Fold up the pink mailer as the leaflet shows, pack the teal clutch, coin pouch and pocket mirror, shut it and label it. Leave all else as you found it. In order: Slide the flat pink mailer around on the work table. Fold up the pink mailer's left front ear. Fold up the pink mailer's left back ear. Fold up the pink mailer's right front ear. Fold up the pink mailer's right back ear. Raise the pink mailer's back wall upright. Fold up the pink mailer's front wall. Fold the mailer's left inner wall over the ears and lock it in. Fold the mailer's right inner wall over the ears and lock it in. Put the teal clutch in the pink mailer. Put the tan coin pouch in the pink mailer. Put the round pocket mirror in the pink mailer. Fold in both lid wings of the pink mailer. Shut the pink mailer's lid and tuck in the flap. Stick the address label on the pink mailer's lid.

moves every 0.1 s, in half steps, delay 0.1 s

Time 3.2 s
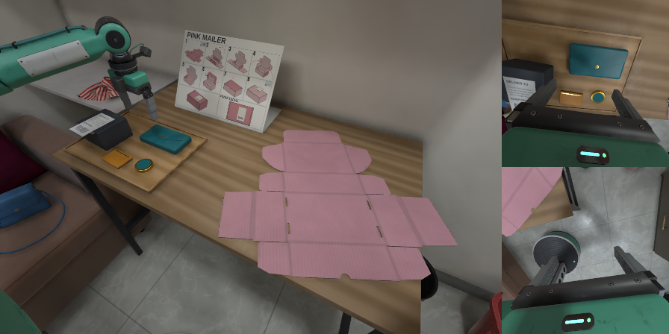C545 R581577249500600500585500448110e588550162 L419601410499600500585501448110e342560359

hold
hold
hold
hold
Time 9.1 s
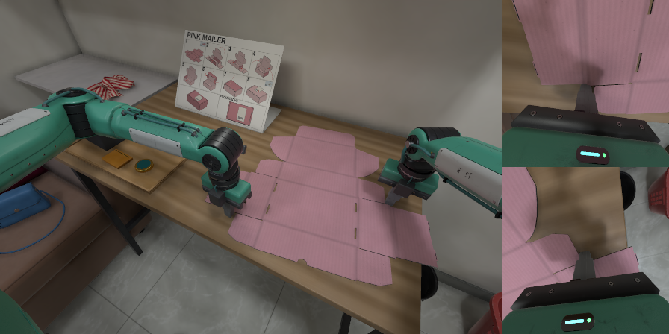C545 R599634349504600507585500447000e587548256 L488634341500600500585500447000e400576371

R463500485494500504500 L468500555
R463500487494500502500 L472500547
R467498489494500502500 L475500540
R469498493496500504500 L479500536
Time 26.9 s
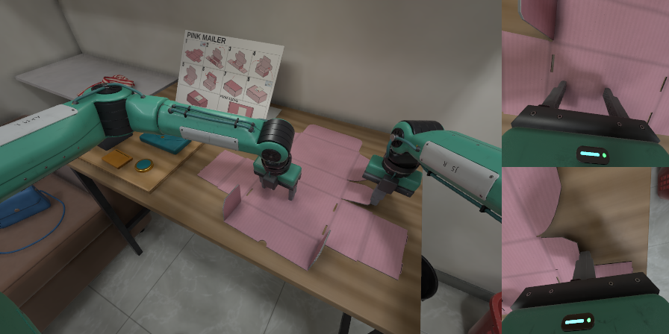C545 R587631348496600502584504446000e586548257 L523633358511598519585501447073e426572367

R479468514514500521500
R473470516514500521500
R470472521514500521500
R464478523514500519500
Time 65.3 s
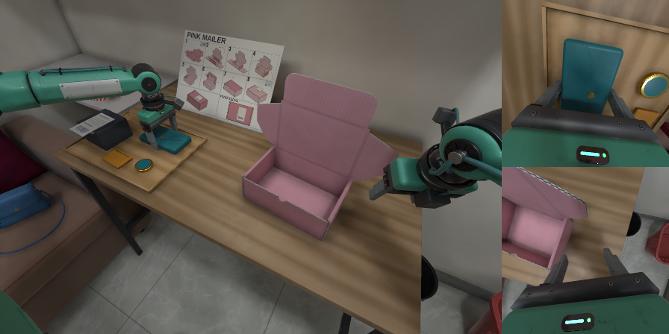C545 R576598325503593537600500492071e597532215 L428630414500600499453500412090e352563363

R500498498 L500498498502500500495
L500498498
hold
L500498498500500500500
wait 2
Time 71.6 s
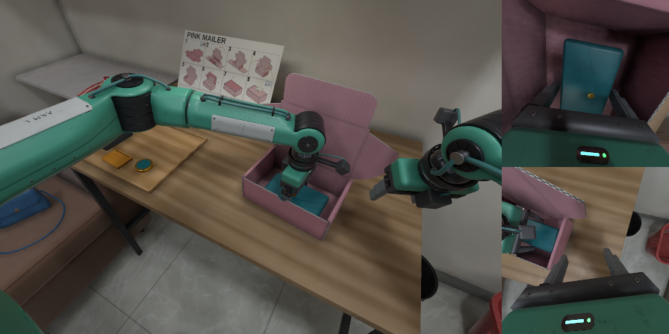C545 R577598325503593537600500492071e597532215 L534631352500600500442500418101e442564360

L496466498
L494414497
L484382499e483440507
L468378505500500500495e475436510
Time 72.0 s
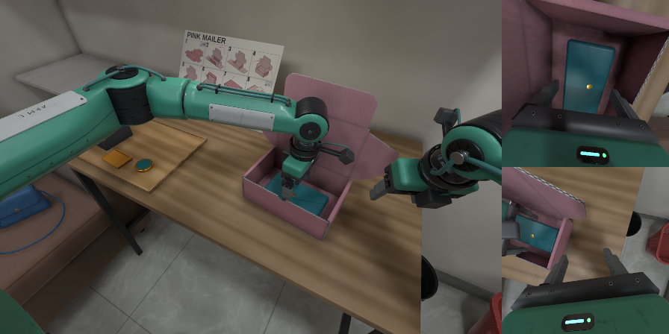C545 R577598325503593537600500492071e597532215 L533620352500600500442500418101e441560361

L442406525e448452520
L410446548498500500495e418476533
L389478562498498500495e395496539
L385494564e390504533
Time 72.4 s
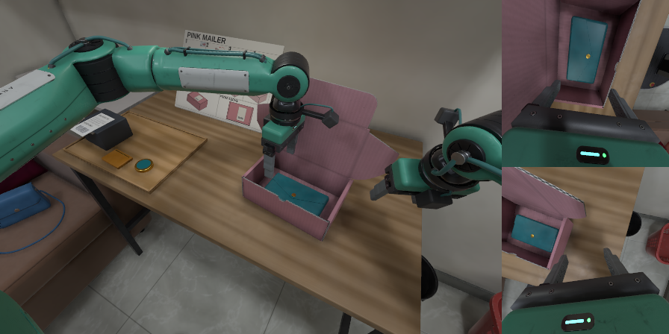C545 R577598325503593537600500492071e597532215 L519603359500600500443500418096e429549366

L385500564500500500495e390506525
L387500564500498500495e391506517
L387498564500498500495e395506511
L383498560500498502495e392504503
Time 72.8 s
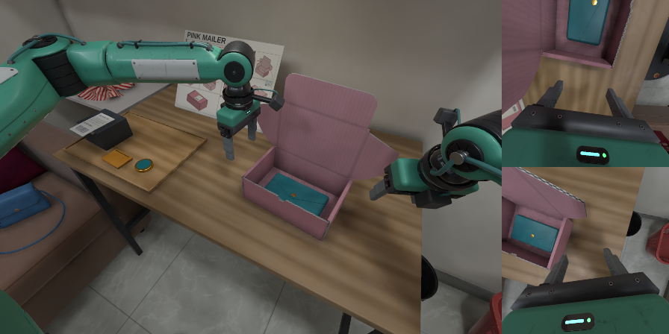C545 R577598325503593537600500492071e597532215 L494603372501600500444500417083e404550372

L380498552500500502495e393502497
L377498540500500502500
L374498529500498500500
L369500517
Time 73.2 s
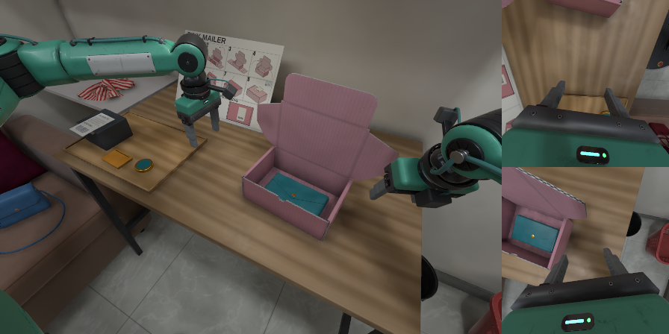C545 R576598325503593537600500492071e597532215 L468603383500600500444500417078e379550371

L369498513
L371498513500498502500e390504459
L371498513e396502453
L371498513
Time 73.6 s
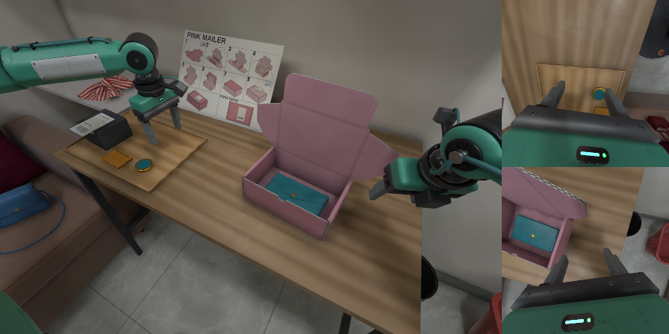C545 R576598325503593537600500492071e597532215 L437603386500600500445500416078e347553360

L371500513500498500500
L370498511
L372504511
L375512513500498502500
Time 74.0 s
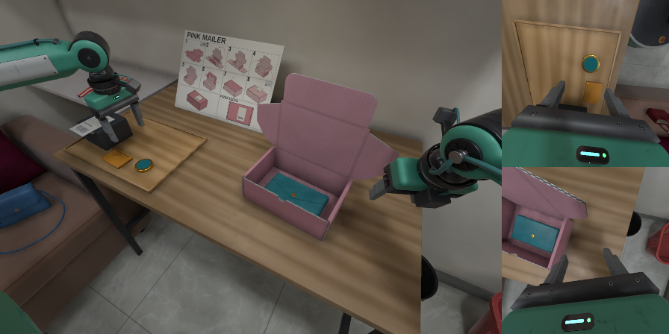C545 R576598325503593537600500492071e597532215 L412603388501600500446500416078e331556349

L401544510
L442586505
L476582500
L494540499
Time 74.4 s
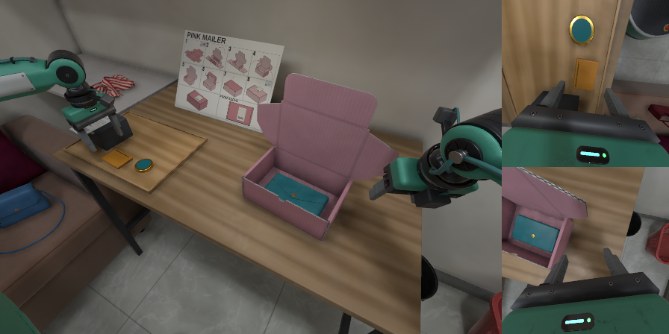C545 R576598326503593537600500492071e597532215 L394618390500600499447499415078e318560337

hold
hold
L500496498
hold
hold
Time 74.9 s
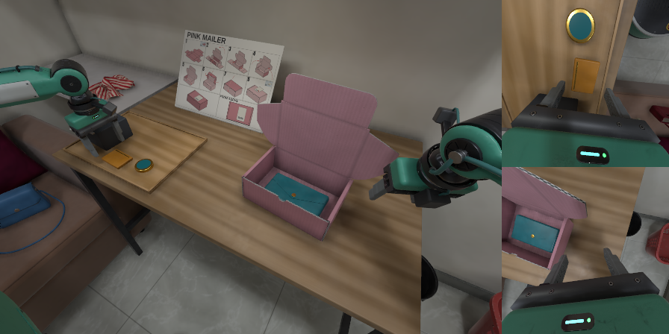C545 R576598326503593537600500492071e597532215 L394619390500600500447500415078e318560337

hold
hold
L504498496
hold
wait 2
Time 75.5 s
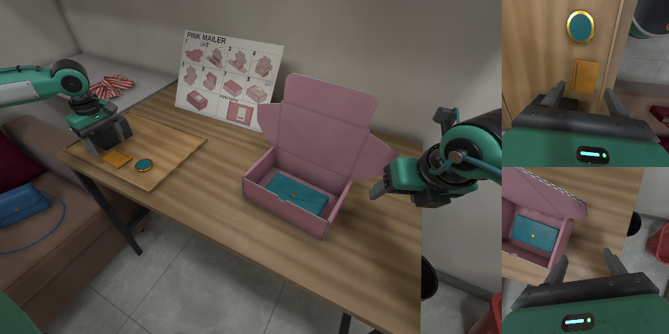C545 R576598326503593537600500492071e597532215 L394619390500600500447500415078e318560337

L506534498500500500495
L512566499500498500500
L510566499500498500496
L504544498
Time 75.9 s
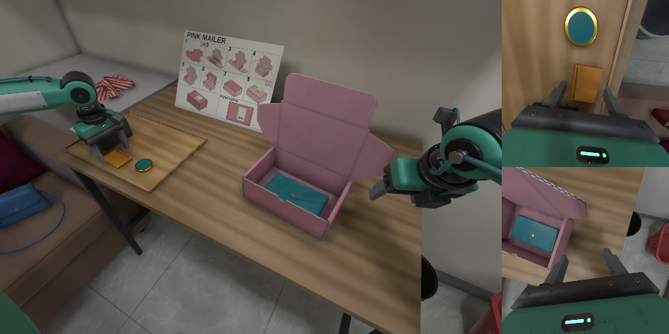C545 R576598326503593537600500492071e597532215 L396629390500600499447499415069e320561339

L500520496
L500504498
hold
hold
L500498498
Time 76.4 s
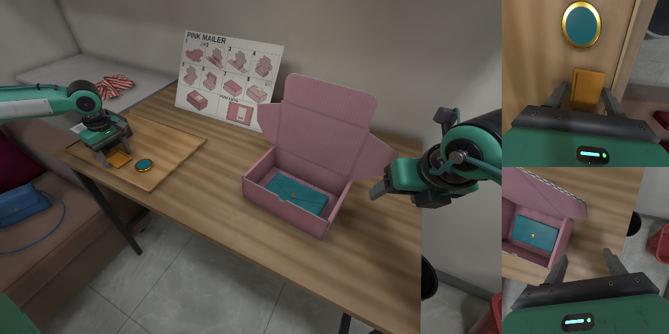C545 R576598325503593537600500492071e597532215 L396632390500600499447499415069e320561339

L500496498502500498495
L500494498
L500494498500500500495
hold
L500498498500500500495
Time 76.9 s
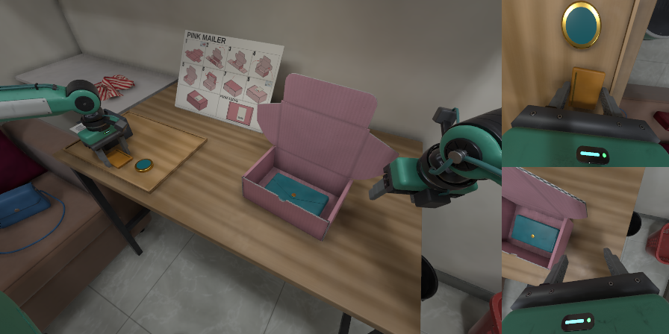C545 R576598325503593537600500492071e597532215 L396631390500600500447500415059e320561339

hold
L500498498500500500495
hold
L500490498500500500495
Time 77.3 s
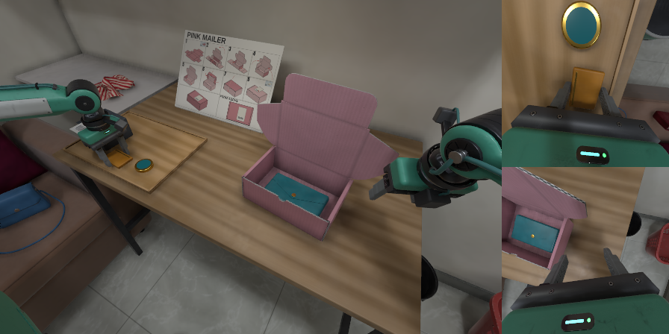C545 R576598325503593537600500492071e597532215 L396631390500600500447500415055e320561339

L500444498500500500504
Re500500502 L504396498e498482498
L520376496e509480511
L540386493500500500504e528480528
